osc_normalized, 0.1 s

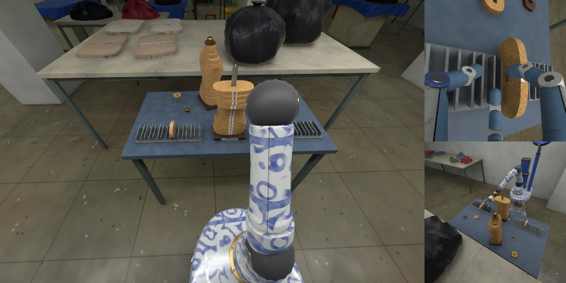R 608 -269 86, 56 -45 -70, -46 -87 20, 39, tips 0 -28 146, 24 14 146, -24 13 146. Base. Head -7 49. Camera 19 142 644, 66 -8 -75, -12 -99 0

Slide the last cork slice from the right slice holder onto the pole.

[-0.070, -0.068, 0.064, 0.066, 0.048, 0.109, 0.45, 0.000, 0.000, 0.000, 0.000, 0.000, 0.000, 0.000, 0.000, 0.000, 0.000, 0.000, 0.000, 0.000, 0.000]
